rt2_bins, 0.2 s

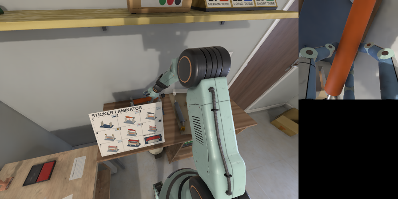R 606 41 126, 37 29 -88, 93 -16 34, 37, tips 0 -28 148, 22 15 147, -20 15 147. Base. Camera 46 188 715, 67 -19 -72, -27 -96 0

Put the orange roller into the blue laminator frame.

0 124 127 128 128 128 122 214 128 129 127 127 127 127 127 127 127 128 128 128
